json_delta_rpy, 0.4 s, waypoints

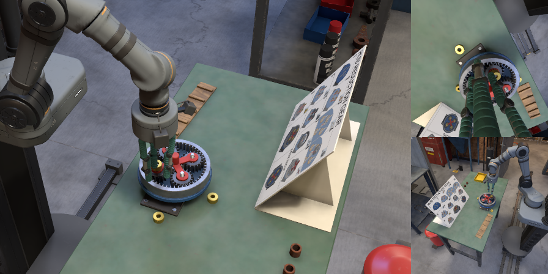R 459 -66 113, 0 0 -100, -100 -10 0, 34. Base. Camera 858 -919 1135, -22 68 -70, 94 34 3

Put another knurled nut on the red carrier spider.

{"arm": {"position": {"x": 8.6, "y": -18.9, "z": -8.7}, "rotation": {"roll": 0.0, "pitch": 0.1, "yaw": 40.4}}, "base": {"forward": -0.1, "left": 0.5, "turn_left": 0.0}}
